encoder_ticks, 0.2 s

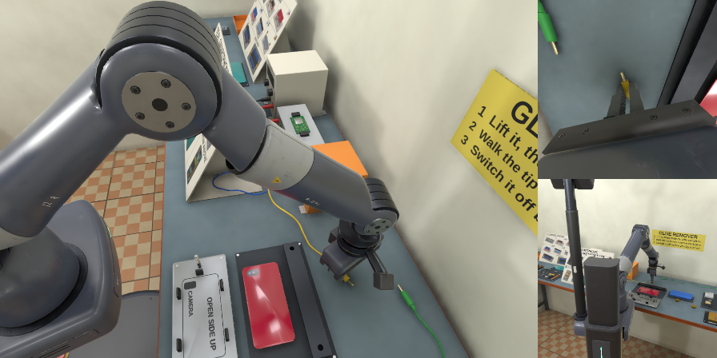R joints 21 62 66 0 52 61, 577 -197 8, 0 0 -100, -99 -14 0, 10. Torso joints 513. Base. Camera 311 -378 602, 31 60 -74, 89 -46 0
2286,2751,2803,2047,2637,2741,10,513,0,0,2048

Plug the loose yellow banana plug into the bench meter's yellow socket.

2282,2739,2807,2044,2646,2710,0,513,0,0,2048
